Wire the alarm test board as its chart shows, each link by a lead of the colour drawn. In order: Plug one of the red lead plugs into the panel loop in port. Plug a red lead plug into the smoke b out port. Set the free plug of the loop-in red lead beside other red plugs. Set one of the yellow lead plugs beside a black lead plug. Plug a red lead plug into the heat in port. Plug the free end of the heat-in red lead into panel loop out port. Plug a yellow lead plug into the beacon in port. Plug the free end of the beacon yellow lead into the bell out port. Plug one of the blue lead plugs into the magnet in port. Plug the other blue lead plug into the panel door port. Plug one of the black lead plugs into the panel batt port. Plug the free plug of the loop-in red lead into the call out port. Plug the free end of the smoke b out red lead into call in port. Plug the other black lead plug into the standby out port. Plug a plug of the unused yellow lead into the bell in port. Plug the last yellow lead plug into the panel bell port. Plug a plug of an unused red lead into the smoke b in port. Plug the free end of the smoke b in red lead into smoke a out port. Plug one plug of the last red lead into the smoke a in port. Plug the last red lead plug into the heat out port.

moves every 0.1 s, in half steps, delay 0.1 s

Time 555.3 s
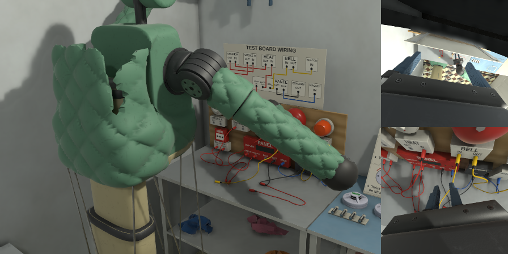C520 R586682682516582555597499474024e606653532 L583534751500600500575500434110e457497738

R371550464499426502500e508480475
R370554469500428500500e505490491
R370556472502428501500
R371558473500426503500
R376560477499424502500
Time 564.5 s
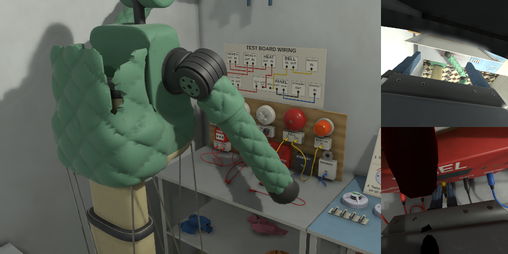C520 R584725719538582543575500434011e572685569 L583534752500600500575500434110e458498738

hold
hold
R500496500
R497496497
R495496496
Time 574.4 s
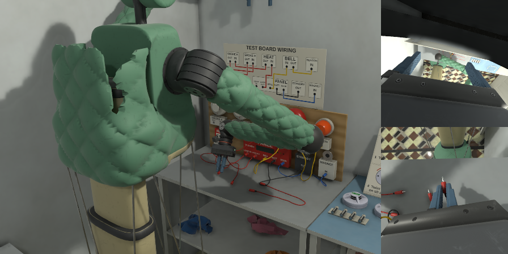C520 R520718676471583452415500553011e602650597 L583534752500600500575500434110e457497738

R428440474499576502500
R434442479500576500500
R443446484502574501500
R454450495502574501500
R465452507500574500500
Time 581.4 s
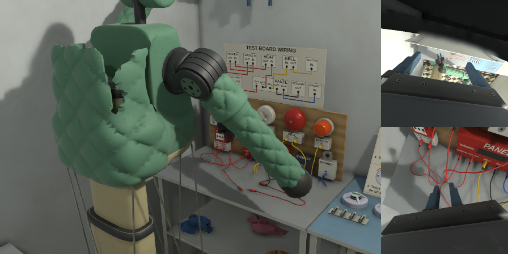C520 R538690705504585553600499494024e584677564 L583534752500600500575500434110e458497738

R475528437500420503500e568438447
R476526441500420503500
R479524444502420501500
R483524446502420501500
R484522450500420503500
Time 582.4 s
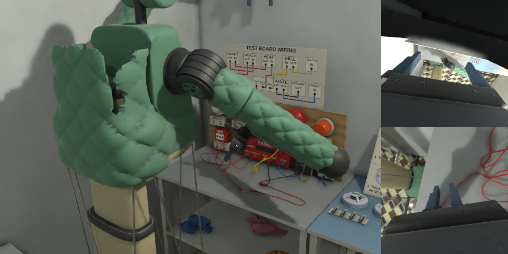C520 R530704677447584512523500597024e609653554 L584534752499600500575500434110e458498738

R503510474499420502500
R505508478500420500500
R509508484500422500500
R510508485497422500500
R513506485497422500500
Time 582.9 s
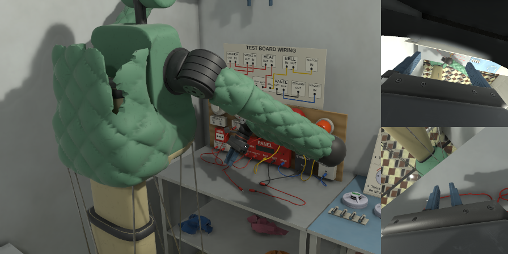C520 R531707670450583475454499589024e610649569 L583534752499600500575500434110e457497738

R514506486498422499500
R514506486498422499500
R515506489500422500500e505456585
R516508490500422500500e517420601
R519506493498422499500e519402608
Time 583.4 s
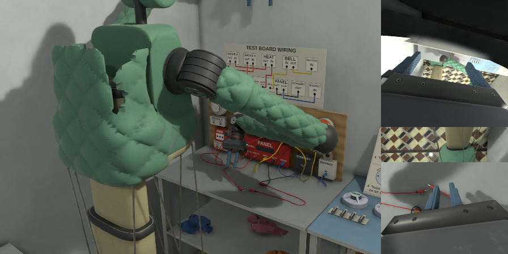C520 R535710667477583448408499539024e610643588 L583534752499600500575500434110e457497738

R518508494498424499500e509408604
R517512496498424499500e500412599
R514520496500438500500e493430583
R508532496500460500500e488468552
R504532495500478500500
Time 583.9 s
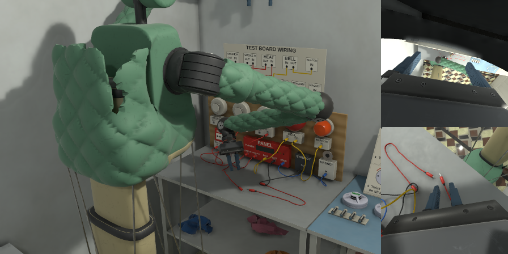C520 R540713666514582445403500475024e613620612 L583534752500600500575500434110e457497738

R501518496
R500506497
hold
hold
hold
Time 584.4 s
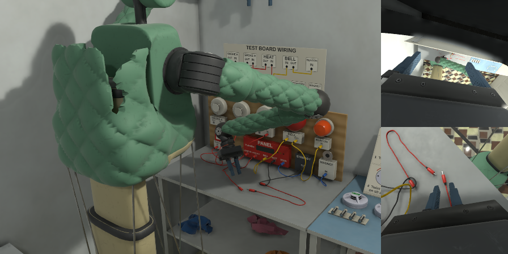C520 R541718665520582446406500465024e611620615 L583534752500600500575500434110e457497738

R502514491
R507534480500498500500
R512550471
R513552466
R511546468
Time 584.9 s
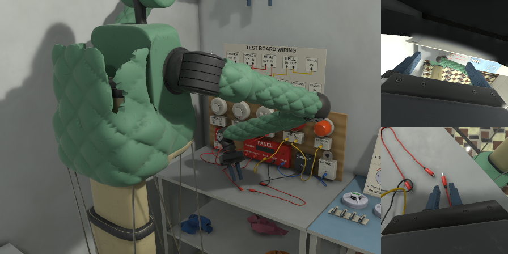C520 R543726662520582446406500465024e611622613 L583534752500600500575500434110e457497738

R508532478
R503518487501498498500
R499508492
R498502496
hold
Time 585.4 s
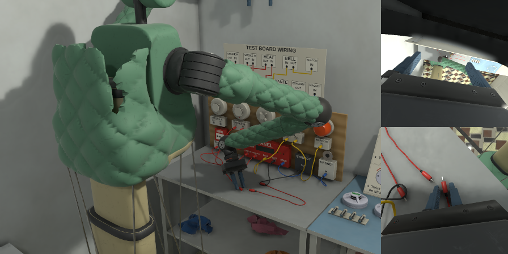C520 R545733657521582447407500464024e611626609 L583534752500600500575500434110e457497738

R498498499500500500476
hold
hold
hold
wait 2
R496474499500504500500
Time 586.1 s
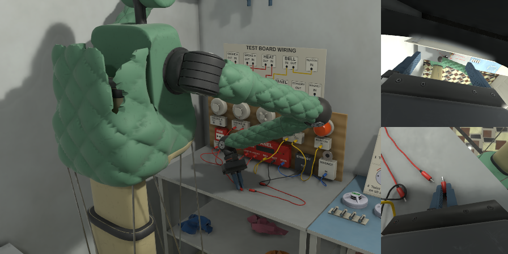C520 R545733657521582447407500464011e611626609 L583534752500600500575500434110e457497738

R489450504500512500500
R470436517500534500500
R453438528500556500500e501504496
R442442535500570500500e498512493
R438448539500574500500e496518489
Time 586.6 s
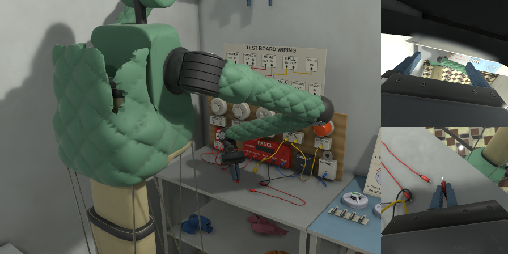C520 R539722661509582443401500486011e613624608 L583534752500600500575500434110e457497738

R438454542499574502500e494524485
R440456546499574502500e494524485
R440460549500574500500e496524483
R444462555500574500500e496524483
R446464559502576501500e496522483
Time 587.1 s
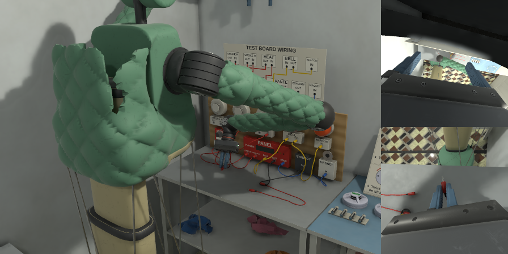C520 R524710672472582450413501549011e612629603 L583534752500600500575500434110e457497738

R450466563502576501500
R452468567502574501500
R454470571502574501500
R454472574502576501500
R460474573502574501500e490516499
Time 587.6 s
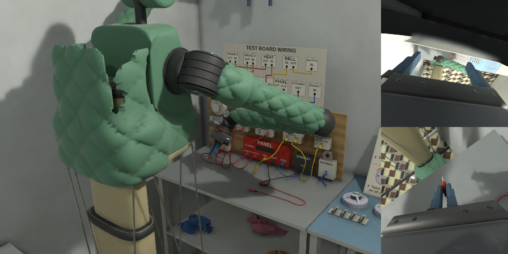C520 R511702689447582478462500592011e611634599 L583534752500600500575500434110e457497738

R460474573502574501500
R460470576501576498500
R460472573501574498500
R461472574503576500500
R465474573503576500500
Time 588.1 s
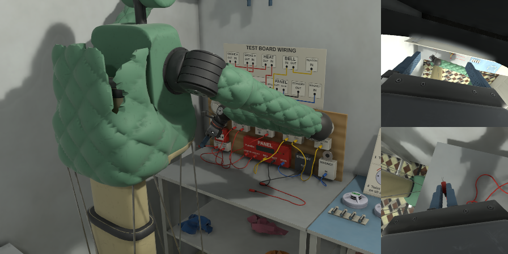C520 R500694710445581519533501594011e607639601 L583534752500600500575500434110e457497738

R468474572501574498500
R475474573501576498500
R482478574501576498500
R492484572504576498500
R503488571503576497500
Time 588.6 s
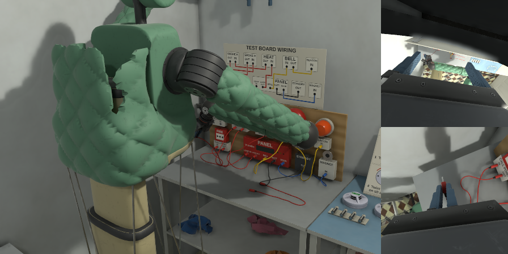C520 R495689726465581546580501559011e597649607 L583534752500600500575500434110e457497738

R515492570503576497500
R523494572501576498500
R533498570501574498500e422536552
R538502566501574496500e423526558
R543502567501576496500e419520562
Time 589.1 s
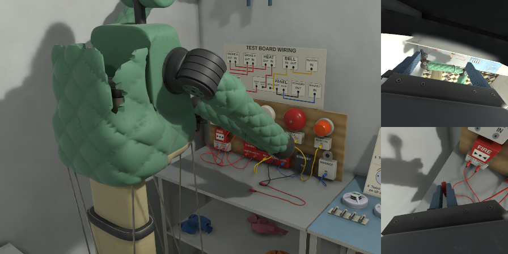C520 R499688745500581558600502498011e577663617 L583534752500600500575500434110e457497738

R546502567501574496500e416514566
R553504571501568498500e422500568
R559506576501560498500e431488570
R551502561501538496500e457482555
R538500539501518496500e479484537
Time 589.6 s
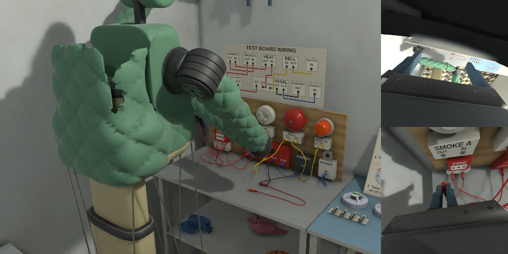C520 R512690766536581546578501437011e556664635 L583534752500600500575500434110e458497737

R523498519
R512496507
hold
hold
hold
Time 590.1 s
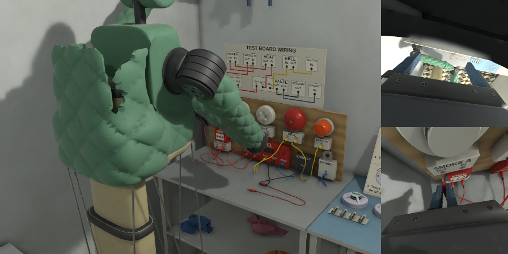C520 R516691770539581544575500434011e556663637 L583534752500600500575500434110e458497737

hold
hold
hold
hold
hold
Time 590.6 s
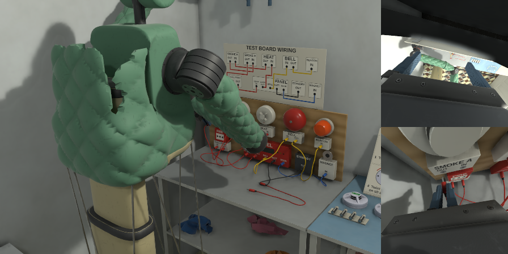C520 R516691771539581544575500434011e556663637 L583534752500600500575500434110e458497737

R501496496
R503496497
hold
R500496497
hold
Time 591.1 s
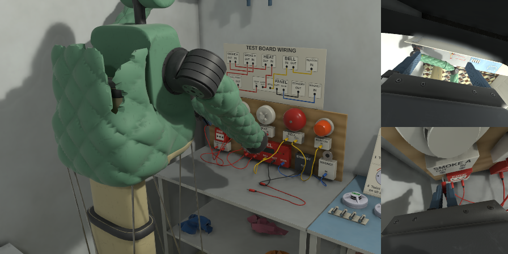C520 R517691771539581544575500434011e556663637 L583534752500600500575500434110e458497737

hold
R507496501499502502500
R513496506
R515496510
R514498512
R514496512
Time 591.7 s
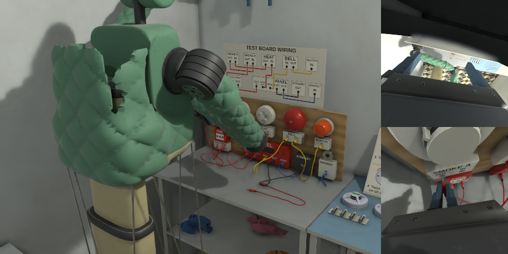C520 R519691772539581543575500433011e556663637 L583534752500600500575500434110e458497737

R515496513
R518496515
R520496517
hold
hold
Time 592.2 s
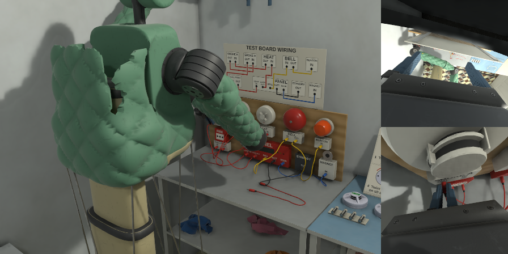C520 R521691775538582542575500433011e555661639 L582534752500600500575500434110e458497737

R510496506
R506496502
hold
hold
hold
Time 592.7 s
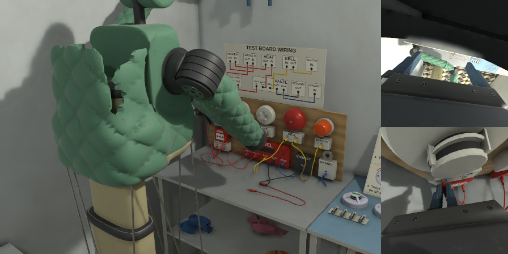C520 R521691775538582542575500433011e555661639 L583534752500600500575500434110e458498737

R503496497
R500496494
R498496493
hold
R498496493
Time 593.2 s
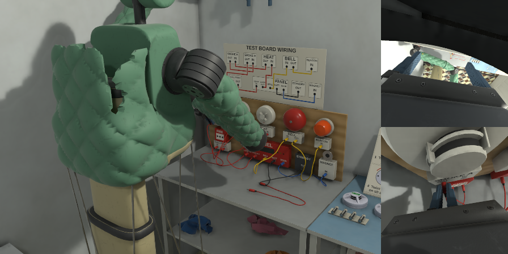C520 R521691775539581544575500433011e556662638 L583534753500600500575500434110e458497737

hold
R498496493499502502513
Re498492509
hold
R498496493500500500500
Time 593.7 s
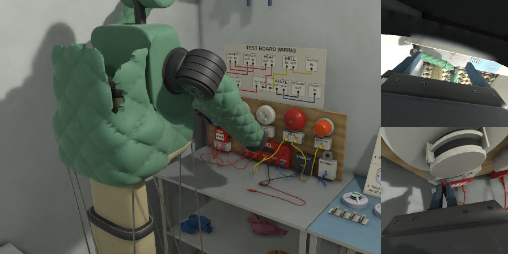C520 R521691775539581543574500433021e556661638 L583534752500600500575500434110e457497737

R498494493
R490476487
R480458470500496500500
R473450438500476500500
R475458408500456500500e572504435
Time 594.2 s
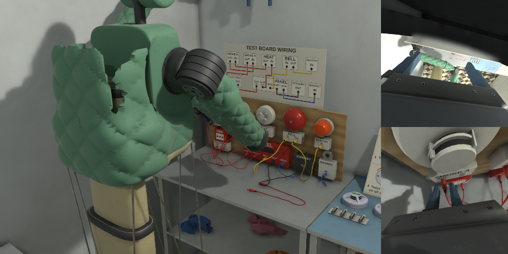C520 R519687772538581544575500434024e557662638 L583534752500600500575500434110e458497737

R486480392500438500500e598502408
R496504390500428500500e607496394
R504522383499424502500
R508524379499422502500
R512524377499426502500
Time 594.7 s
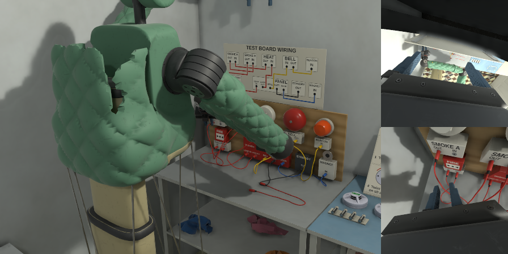C520 R516684743508581558599500487024e586661607 L583534752500600500575500434110e457497737

R519528375500432500500e601456376
R526528373500440500500
R534528372499444502500
R539530373499450502500
R540530377499456502500
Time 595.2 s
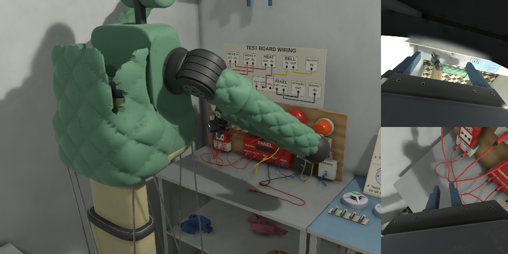C520 R522691715479582554593500537024e605652582 L583534752500600500575500434110e457497738

R545530378499460502500
R548530378500460500500
R551530383500462500500
R555532384498464499500
R561532387497466500500e529432409
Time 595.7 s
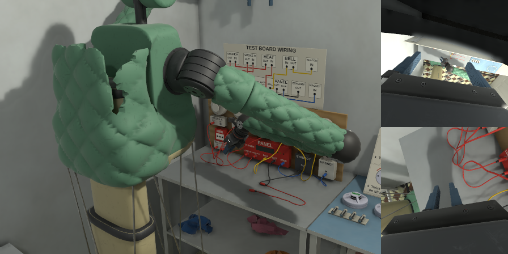C520 R534699685461581543574500567024e618638553 L584534751499600500575500434110e457497738

R563532391499468502500e521438416
R575532396500472500500e514444415
R582534402500476500500e506454421
R586536413498480499500e501462433
R581542425498484499500e498472449
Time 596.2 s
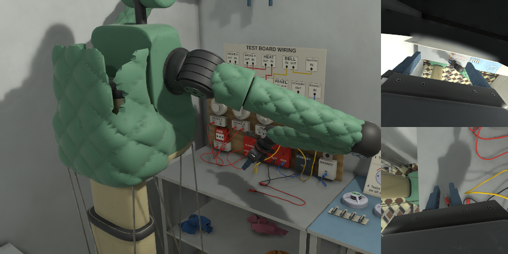C520 R553707658452582532555500584024e623623528 L583534752499600500575500434110e457497738

R555544450500488500500
R526540475
R506526492
R500512497498500499500
hold
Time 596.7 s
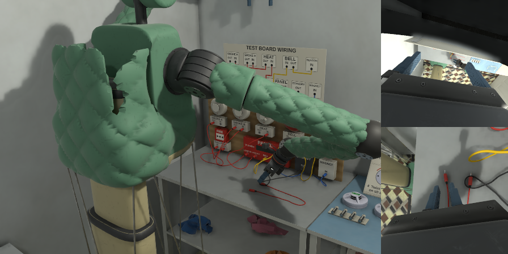C520 R566718646449581527547500588024e622620520 L583534752499600500575500434110e457498738

hold
hold
hold
R497498500
R495500503
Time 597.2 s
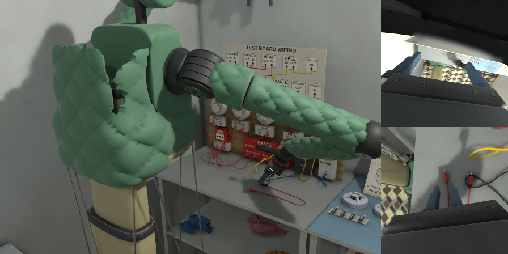C520 R566718646449582527547500588024e622620520 L583534752500600500575500434110e457497738

hold
hold
R497496500
hold
hold
R491510505
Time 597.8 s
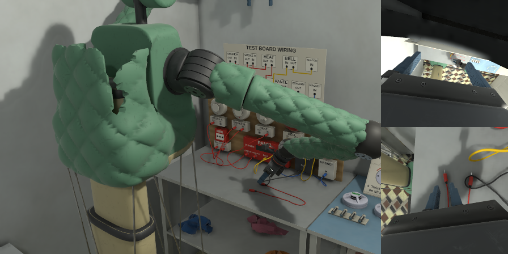C520 R565718647449582527547500588024e622621520 L583534752499600500575500434110e457497738

R480526512
R469542518500502500500
R466550521
R468548520500502497500
R474536515500502497500
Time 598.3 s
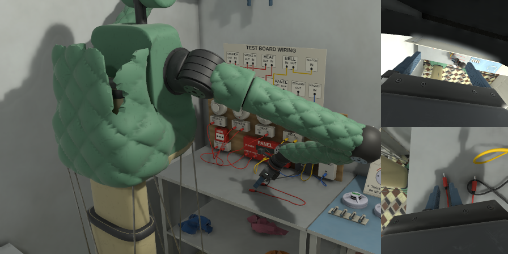C520 R560728650449582527548500588024e620629527 L583534752499600500575500434110e457497738

R482522509
R489510504
R494502500
hold
hold
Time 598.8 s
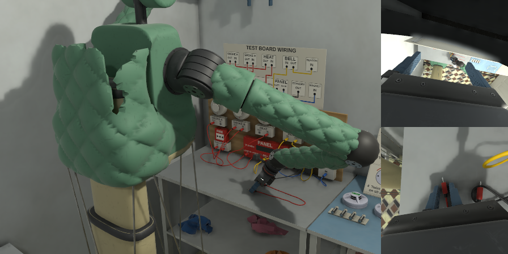C520 R557732652450582528549500587024e619631529 L583534752500600500575500434110e457497738

R497498500500500500476
hold
hold
hold
hold
hold
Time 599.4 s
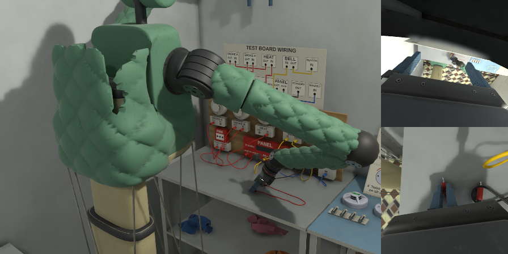C520 R557732652450582528549500587011e619631529 L583534752499600500575500434110e457497738

hold
hold
R493474502500502500500
R482452506500504500500e509486505
R452440520500512500500e506494515
R418442533500520500500e498516527
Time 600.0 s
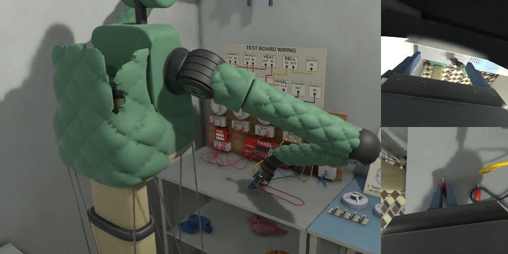C520 R555727653451582529551500586011e620630528 L584534752499600500575500434110e457497738

R394448542500528500500e489538538
R390454546500530500500e480554543
R388460550502530501500
R389462551502530501500
R391466555502530501500
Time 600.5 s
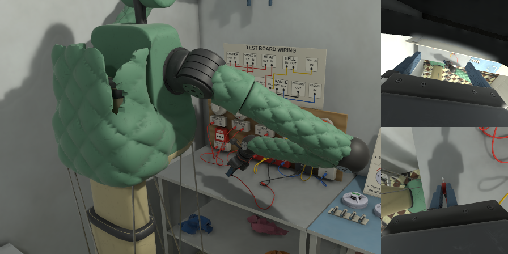C520 R529715664459582540570500571011e616639536 L583534752500600500575500434110e457497738

R396468559501530498500
R395472563501530498500
R394474567500532500500
R397478573500530500500
R400480575501530498500e409584599
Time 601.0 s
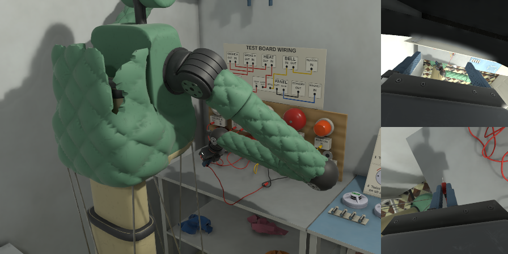C520 R502708680471582550587501550011e599663552 L583534752499600500575500434110e458497738

R403482575501530498500e405574598
R401482574503530500500e396570598
R400482575502530501500e388564599
R404482574500530500500e385554597
R403482575501530498500e378546599
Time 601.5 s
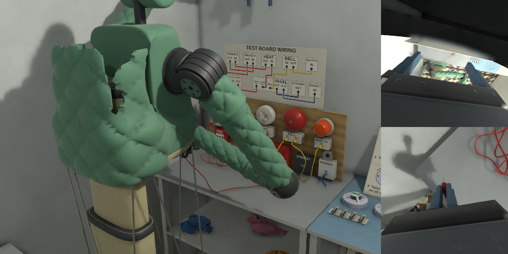C520 R475704701486581557597501523011e567686581 L583534752500600500575500434110e458497738

R404480576501532498500e375536596
R419474584501538498500e375524596
R448464590501542498500e386510592
R505456585501544498500e424498578
R556448576502544501500e461490562
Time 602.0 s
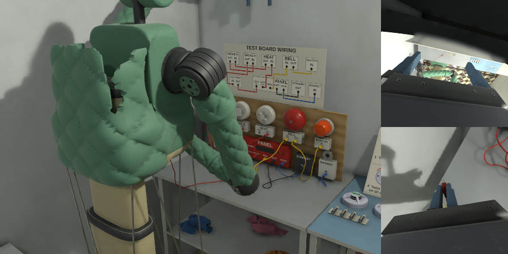C520 R460696723507581558599499490011e537692603 L582534752500600500575500434110e458497738

R597448558502538501500e498484540
R613452545503534500500e518482528
R619460542501532498500e523480525
R615470544501530498500e522480526
R615480550501530498500e521478528
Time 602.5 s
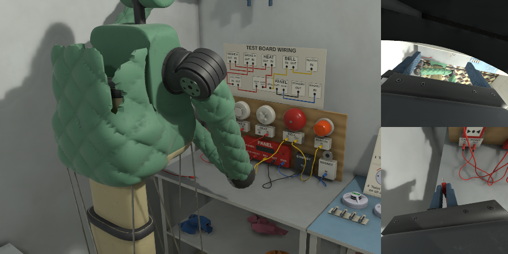C520 R484687736522581555593500462011e538689609 L583534752499600500575500434110e458497737

R612492553501532498500e518478531
R607506556501530498500e514480533
R609514560501528498500e513478534
R602518562500524500500e510474537
R595514561500520500500e511470540
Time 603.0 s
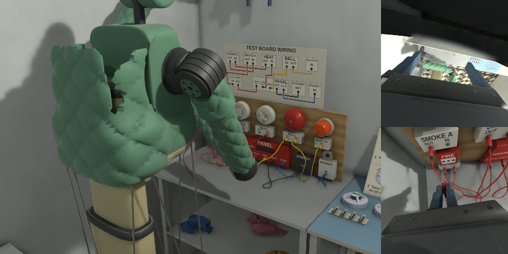C520 R512688752536580547579500439011e542684616 L583534752500600500575500434110e458498737

R570508551e510474537
R541504535501504498500e508480528
R520500520
R508498506
R503498500
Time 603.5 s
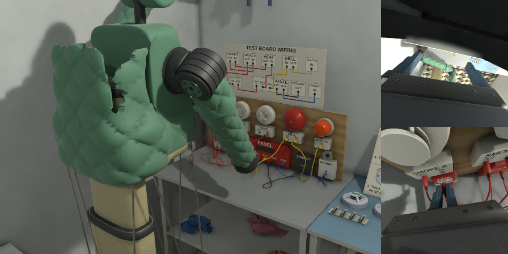C520 R525690763540580544575500433011e544679623 L583534752500600500575500434110e457497738

hold
hold
hold
hold
hold
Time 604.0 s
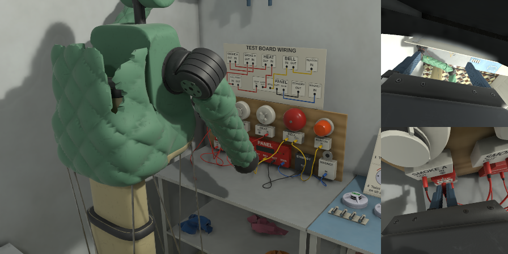C520 R526690763540580544575500434011e544679623 L583534752500600500575500434110e458497737

hold
hold
R500496494
R502496494
hold
hold
